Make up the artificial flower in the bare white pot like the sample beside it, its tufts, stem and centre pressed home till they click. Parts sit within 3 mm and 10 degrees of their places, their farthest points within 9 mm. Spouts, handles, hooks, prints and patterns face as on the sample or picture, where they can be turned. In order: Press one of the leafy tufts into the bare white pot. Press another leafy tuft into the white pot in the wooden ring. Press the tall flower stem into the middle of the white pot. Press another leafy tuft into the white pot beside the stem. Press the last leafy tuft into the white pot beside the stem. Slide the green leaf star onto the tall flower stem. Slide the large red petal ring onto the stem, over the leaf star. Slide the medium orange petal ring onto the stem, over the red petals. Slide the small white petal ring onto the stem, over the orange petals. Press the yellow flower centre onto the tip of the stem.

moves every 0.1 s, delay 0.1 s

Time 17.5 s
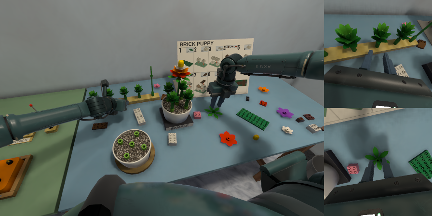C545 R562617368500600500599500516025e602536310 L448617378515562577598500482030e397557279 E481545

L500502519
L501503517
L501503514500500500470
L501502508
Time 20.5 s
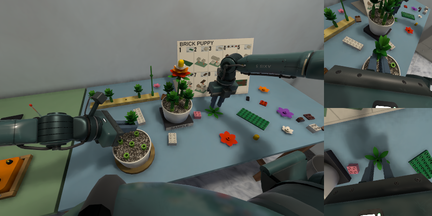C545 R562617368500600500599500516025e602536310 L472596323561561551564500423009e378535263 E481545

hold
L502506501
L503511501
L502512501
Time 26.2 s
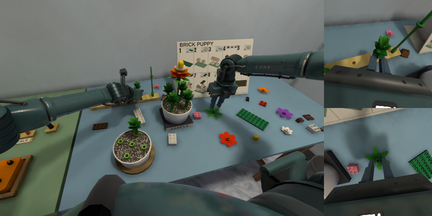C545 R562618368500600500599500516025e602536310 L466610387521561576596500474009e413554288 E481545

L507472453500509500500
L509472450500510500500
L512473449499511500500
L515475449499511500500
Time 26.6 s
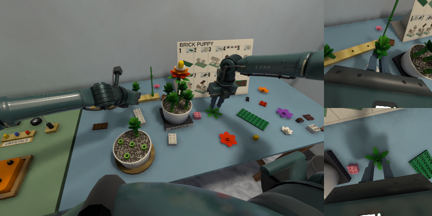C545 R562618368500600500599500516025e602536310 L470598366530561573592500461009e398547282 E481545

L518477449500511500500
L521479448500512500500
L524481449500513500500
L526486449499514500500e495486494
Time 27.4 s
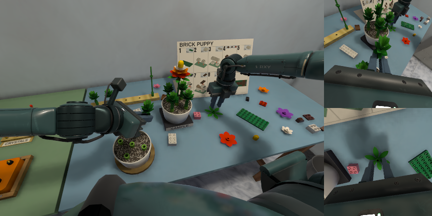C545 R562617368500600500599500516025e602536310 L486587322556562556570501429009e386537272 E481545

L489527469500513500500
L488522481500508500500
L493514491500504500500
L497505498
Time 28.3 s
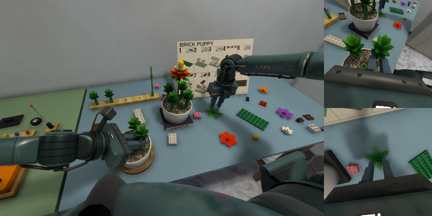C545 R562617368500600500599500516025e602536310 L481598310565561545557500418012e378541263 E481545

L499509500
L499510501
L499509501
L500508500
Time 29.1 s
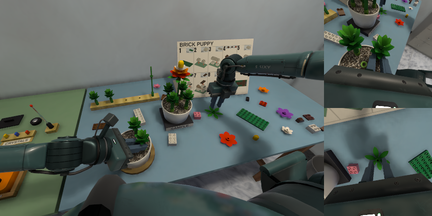C545 R562617368500600500599500516025e602536310 L481604311565561545557500418012e378547263 E481545

L500509500
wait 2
L500505500
L500502501499500501514
L500500501
hold
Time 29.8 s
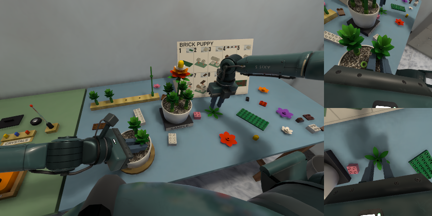C545 R562617368500600500599500516025e602536310 L481604311565562545557500418014e378547263 E481545

hold
L499499499
L492498494
L483497491500499499504
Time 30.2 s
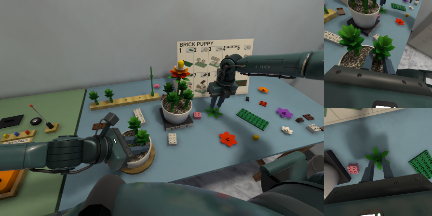C545 R562617368500600500599500516025e602536310 L481604311564562545557500418026e378546263 E481545

L475496501500496499500
L472497516500493500500
L470498533500490501500
L470499545500488501500
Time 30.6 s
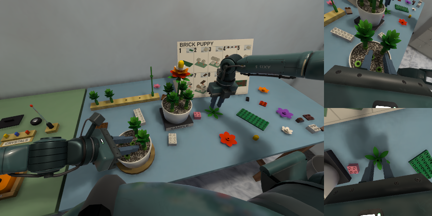C545 R562617368500600500599500516025e602536310 L472602312562561548561500421030e373543256 E481545

L475501552500487500500e506493511
L483502556500487500500e513497521
L493504557500489500500e519503529
L502505558500490500500
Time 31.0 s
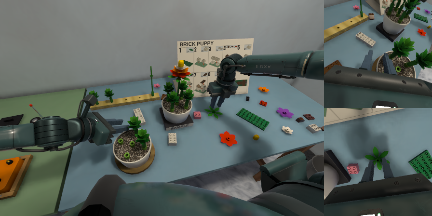C545 R562617368500600500599500516025e602536310 L461602333552562559575500433030e376540260 E481545

L510509556500490500500
L515511554500490500500
L519514552500490500500
L522515550500490500500
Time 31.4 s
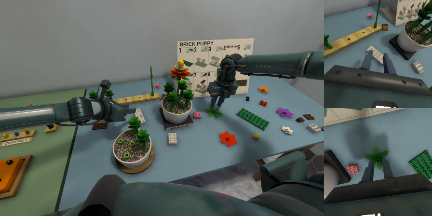C545 R562617368500600500599500516025e602536310 L464605357544562566583500445030e388544274 E481545

L525517548500490501500
L526518544500490500500
L523516534500492500500
L517512524500494500500
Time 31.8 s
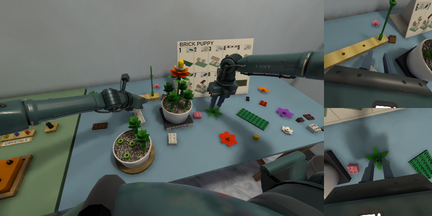C545 R562617368500600500599500516025e602536310 L474612377534562571590500457030e408552287 E481545

L509507512
hold
hold
hold
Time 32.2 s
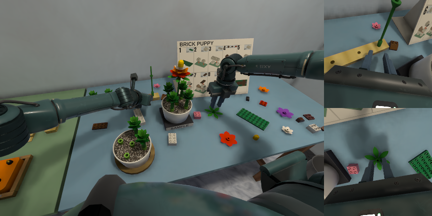C545 R562617368500600500599500516025e602536310 L479615384530562573593500462030e417555290 E481545

L504503508
L507506516501500501500
L509506519
L508506519
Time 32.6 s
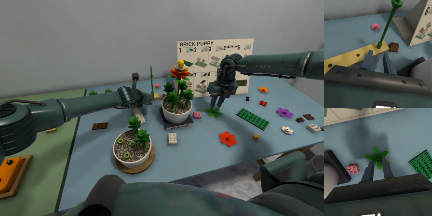C545 R562617368500600500599500516025e602536310 L480616387530562573592500462030e422556291 E481545

L506505518
L505503515500499500470
L503501509
hold
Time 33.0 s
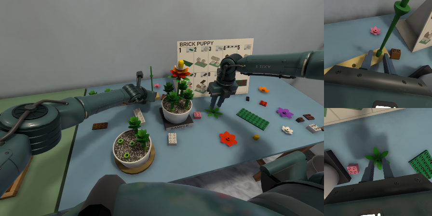C545 R562617368500600500599500516025e602536310 L483618394530562573592501462030e434558292 E481545

L500501501
hold
hold
hold
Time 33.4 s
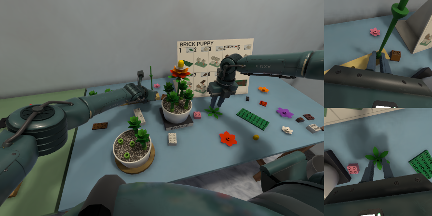C545 R562617368500600500599500516025e602536310 L484618395529562573593500462012e435559292 E481545

hold
L499493500
L499486499
L497481496
L493481490500501500500
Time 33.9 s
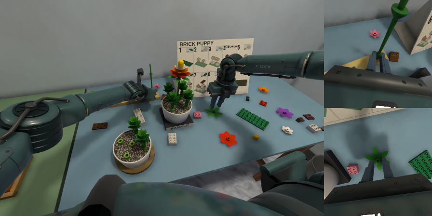C545 R562617368500600500599500516025e602536310 L484615395529562573593500463012e434556293 E481545

L487483476500504500500
L481484463500506500500
L477484455499507499500
L477484452499507499500
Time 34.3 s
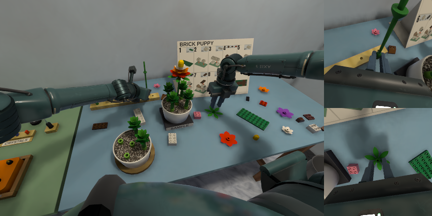C545 R562617368500600500599500516025e602536310 L477607383533561572591501458012e417548291 E481545

L479485450500507500500
L480486449500507500500
L482488448499508500500
L483490447499508500500
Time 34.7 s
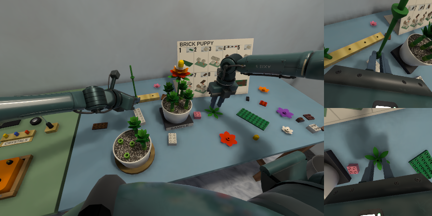C545 R562617368500600500599500516025e602536310 L467601362540561568586501449012e395543280 E481545

L486493446500507500500
L489494445500507499500
L495496444500508499500
L500497444500510500500
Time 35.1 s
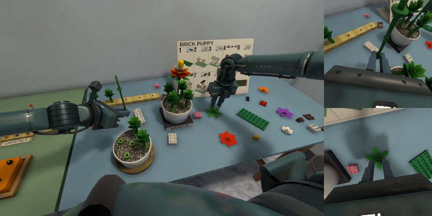C545 R562617368500600500599500516025e602536310 L462598342546561564581500442012e379540265 E481545

L509499445499512500500
L517500449499513500500
L522500462500512500500
L522501477500510500500
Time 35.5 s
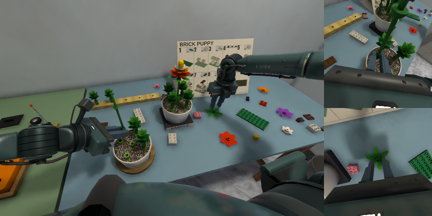C545 R562617368500600500599500516025e602536310 L466597317557562555569500428012e372539254 E481545

L515501490500506500500
hold
L500500499500501500500
hold
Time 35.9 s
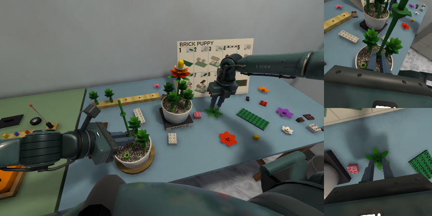C545 R562617368500600500599500516025e602536310 L471598313561561551564500423012e373540256 E481545

hold
L500504501
L500508502
L500510501
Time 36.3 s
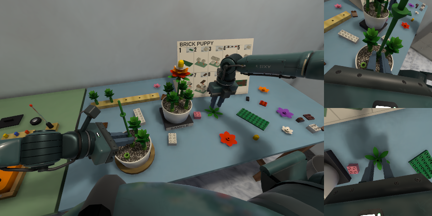C545 R562617368500600500599500516025e602536310 L471599313561562550564500423012e373540256 E481545

L499509500
L499508500
L500508500
L500508500
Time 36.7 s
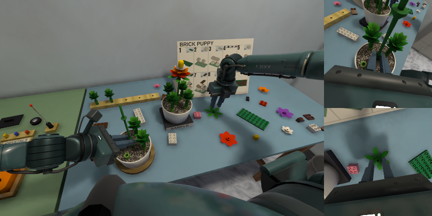C545 R562617368500600500599500516025e602536310 L470602313561562550564500423012e373543256 E481545

L500508500e501502502
L500508500e500503501
L500509500
hold
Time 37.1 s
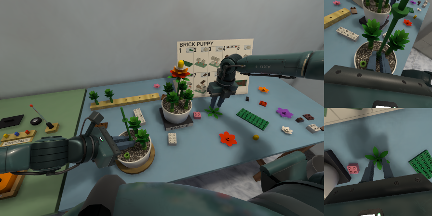C545 R562617368500600500599500516025e601536310 L471604314561561551563502423012e373544257 E481545

L499510500
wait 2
L500505501
R500500501 L500502501499499499514
L500501501
L500498501
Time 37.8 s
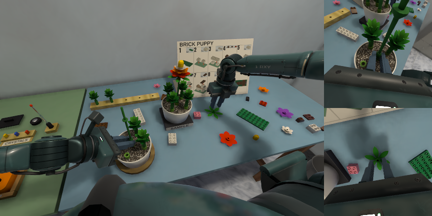C545 R562617368500600500599500516025e602536310 L471604314560562551564501423017e373545256 E481545

hold
L499499499
L493499494
L486497490500500500504
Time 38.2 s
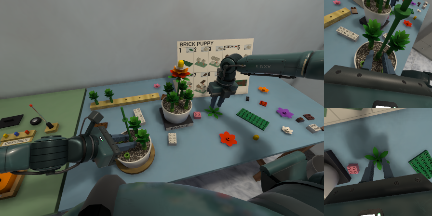C545 R562617368500600500599500516025e602536310 L471604314561561551564500423026e373545256 E481545

L480496496500497500500
L476497508500493500500
L471499522499489500500
L466500534499486501500
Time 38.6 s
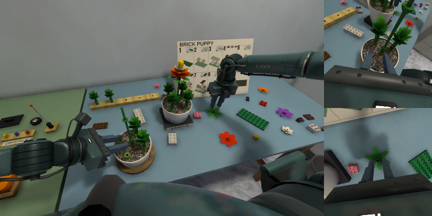C545 R562617368500600500599500516025e602536310 L463602313558561554567500426030e369542249 E481545

L464502539500485501500
L464506540500485500500
L464511540500485500500e503507506
L466514540500486500500
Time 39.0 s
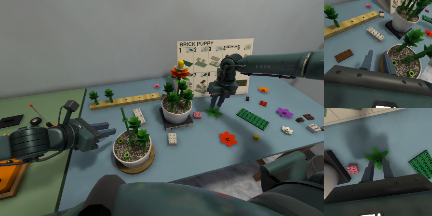C545 R562617368500600500599500516025e602536310 L448603328546562564582500442030e369543248 E481545

L466515539500486500500
L465515539500485500500
L465513539500485501500
L464512539500484501500
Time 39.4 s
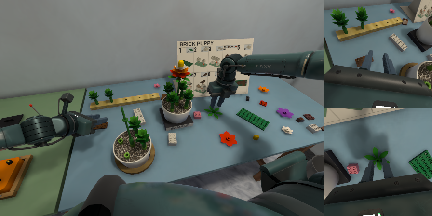C545 R562617368500600500599500516025e602536310 L433609345531562572592500461030e371547252 E481545

L464511538500483500500
L466510535500484500500
L472508528501487500500
L480506520501490500500
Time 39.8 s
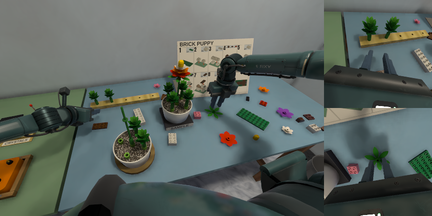C545 R562617368500600500599500516025e602536310 L418614361513562577599500483030e376552259 E481545

L489503510
hold
L500499500
hold
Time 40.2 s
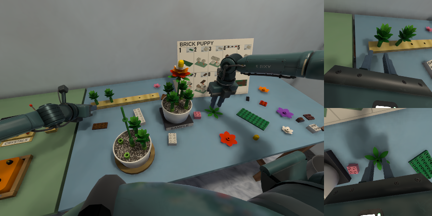C545 R562617368500600500599500516025e602536310 L412615367506561579600500492030e378554261 E481545

L500500502
L501502508500500501500e506495510
L502504515e510497514
L502505520
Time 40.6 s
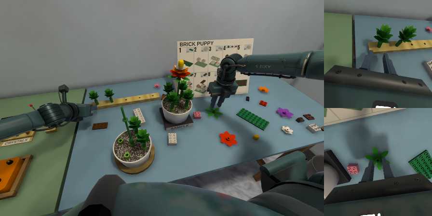C545 R562617368500600500599500516025e602536310 L413616368506561579600500492030e379554263 E481545

L502506520
L502505518
L501503515500500500470
L500502509
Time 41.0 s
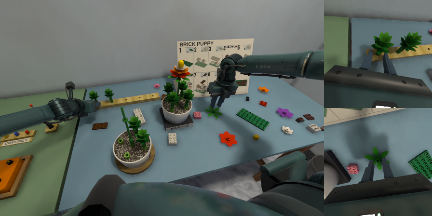C545 R562617368500600500599500516025e602536310 L414618376506561579600501492030e384554269 E481545

hold
hold
hold
hold
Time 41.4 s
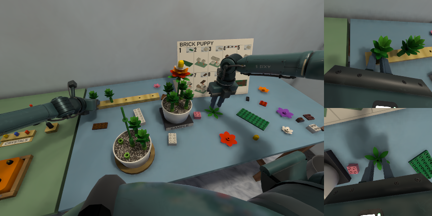C545 R562617368500600500599500516025e602536310 L414618379506561579600501492011e386554271 E481545

hold
hold
hold
L500493500
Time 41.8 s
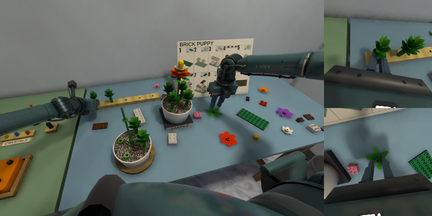C545 R562617368500600500599500516025e602536310 L414618379506561579600501492008e386554271 E481545

L501485499
L503481496500501500500
L507483491499503500500
L516484480500508499500
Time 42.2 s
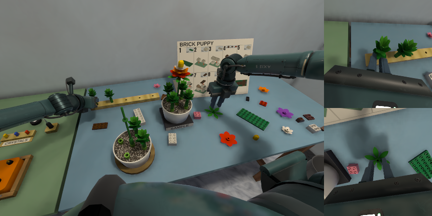C545 R562617368500600500599500516025e602536310 L414613378506561579600501491008e385551270 E481545

L525485468500512500500
L531486460500514500500
L533486458500515500500
L534489456500515500500
